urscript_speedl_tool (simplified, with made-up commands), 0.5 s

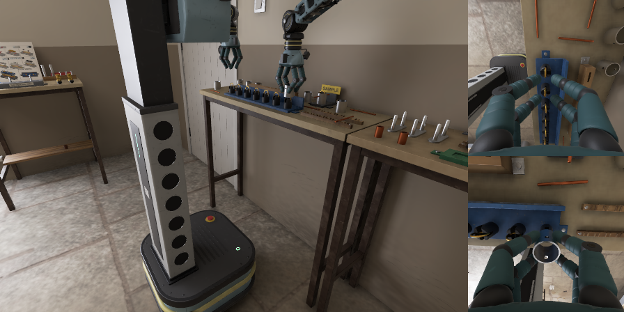R 205 160 925, -1 100 1, 61 1 -80, 17, tips 19 -16 131, 19 17 131, -19 16 130, -19 -14 131. L -15 102 1246, 0 100 0, 83 0 56, 13, tips 19 15 131, 19 -15 131, -19 -15 131, -19 16 131. Base. Camera 1063, -1 43 90, 100 1 0

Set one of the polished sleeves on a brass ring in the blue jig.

right: speedl(in_tool([-0.001, 0.001, 0.061, 0.00, 0.00, 0.00]), a=5)
right: rq_move(250)
right: set_thumb([0.000, 0.000, 0.000])
right: set_index([0.000, 0.000, 0.000])
right: set_middle([0.000, 0.000, 0.000])
right: set_ring([0.000, 0.000, 0.000])
left: speedl(in_tool([0.000, 0.000, 0.000, 0.00, 0.00, 0.00]), a=5)
left: rq_move(224)
left: set_thumb([0.000, 0.000, 0.000])
left: set_index([0.000, 0.000, 0.000])
left: set_middle([0.000, 0.000, 0.000])
left: set_ring([0.000, 0.000, 0.000])
set_base([0.000, 0.000, 0.000])
